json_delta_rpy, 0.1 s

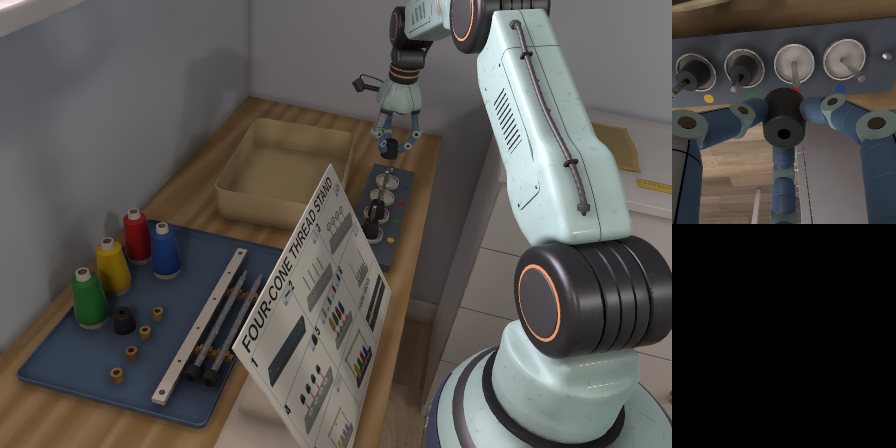R 263 -583 181, 0 1 -100, -58 -81 0, 28, tips 0 -22 146, 19 11 146, -19 11 146. Base. Camera 185 462 751, 13 -78 -61, -96 -24 10

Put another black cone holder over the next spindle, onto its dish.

{"arm": {"position": {"x": -3.4, "y": -3.4, "z": -5.8}, "rotation": {"roll": -0.1, "pitch": -0.1, "yaw": -0.6}, "grip": 0.09}}
